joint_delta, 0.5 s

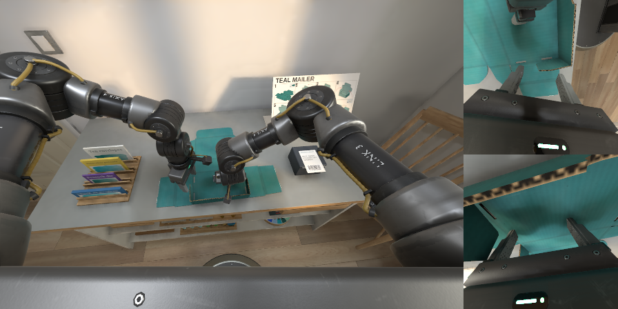R joints 84 -7 -123 95 -60 -33 5, 488 12 18, 41 5 -91, -12 99 0, 100. L joints 95 22 -115 117 -67 -6 79, 431 160 103, 0 -1 -100, -97 24 0, 66. Torso joints 780. Base. Head 0 53. Camera 122 0 668, 61 0 -79, 0 -100 0

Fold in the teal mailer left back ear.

R496506499495514507485500 L518543487423520540165500 T495 B500500500
